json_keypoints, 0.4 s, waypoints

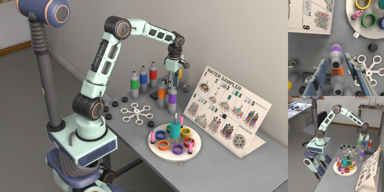R 555 10 173, 0 0 -100, -94 -33 0, 49. Base. Camera -561 -1100 1264, 51 62 -59, 77 -64 0
{"arm": {"points": [554.5, 10.1, 292.9, 587.4, 21.4, 172.9, 522.3, -1.7, 172.8]}, "base": [0.0, 0.0, 0.000]}

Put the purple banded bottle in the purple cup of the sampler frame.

{"arm": {"points": [554.2, 10.0, 293.7, 567.0, 14.2, 173.7, 542.5, 5.5, 173.6]}, "base": [0.0, -0.1, 0.000]}
